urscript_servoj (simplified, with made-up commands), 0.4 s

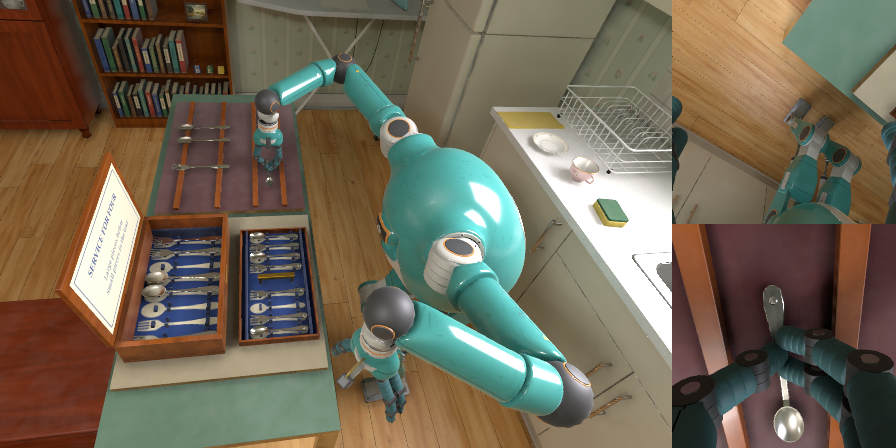R joints 102 97 -71 112 101 -85 -140, 465 -357 31, 0 0 -100, -100 1 0, 0, tips 0 -6 145, 12 3 146, -12 2 146. L joints 121 126 -68 120 -62 108 -28, 319 440 186, -1 0 -100, 57 -82 -1, 126, tips 0 75 145, 12 -74 147, -12 -74 147. Torso joints 366. Base. Camera 485 718 914, -17 -66 -73, -98 14 10
right: servoj([1.7816, 1.6880, -1.2451, 1.9528, 1.7598, -1.4789, -2.4363])
right: rq_move(255)
right: set_thumb([0.000, -0.006, 0.145])
right: set_index([0.012, 0.003, 0.146])
right: set_middle([-0.012, 0.002, 0.146])
left: servoj([2.1200, 2.1924, -1.1793, 2.0877, -1.0867, 1.8821, -0.4930])
left: rq_move(0)
left: set_thumb([0.000, 0.075, 0.145])
left: set_index([0.012, -0.074, 0.147])
left: set_middle([-0.012, -0.074, 0.147])
set_torso([0.366])
set_base([0.000, 0.000, 0.0000])

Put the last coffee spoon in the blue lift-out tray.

right: servoj([1.8032, 1.6928, -1.2166, 1.9439, 1.7831, -1.5230, -2.1579])
right: rq_move(254)
right: set_thumb([0.000, 0.010, 0.136])
right: set_index([0.012, -0.008, 0.140])
right: set_middle([-0.012, -0.010, 0.140])
set_base([0.000, 0.000, 0.0001])
